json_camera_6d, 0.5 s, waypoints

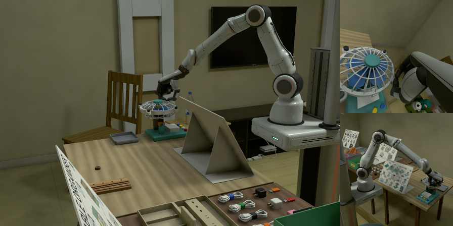R -19 -63 2009, -7 98 19, -93 -14 35, 0, tips 24 50 155, 26 80 157, 9 62 92, -14 58 82, -30 59 74. Base. Camera 631, -1 -97 -26
{"arm": {"position": [-0.019, -0.063, 2.009], "rotation": [-0.364, 0.149, -0.919, -0.928, -0.137, 0.345], "gripper": 0.000, "thumb": [0.024, 0.050, 0.155], "index": [0.026, 0.080, 0.157], "middle": [0.009, 0.062, 0.092], "ring": [-0.014, 0.058, 0.082], "little": [-0.030, 0.059, 0.074]}, "base": [0.000, 0.000, 0.000]}

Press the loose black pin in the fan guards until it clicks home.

{"arm": {"position": [-0.020, -0.063, 2.007], "rotation": [-0.364, 0.149, -0.919, -0.929, -0.137, 0.345], "gripper": 0.001, "thumb": [0.025, 0.055, 0.152], "index": [0.026, 0.075, 0.154], "middle": [0.009, 0.064, 0.089], "ring": [-0.015, 0.062, 0.079], "little": [-0.030, 0.059, 0.073]}, "base": [0.000, 0.000, 0.000]}
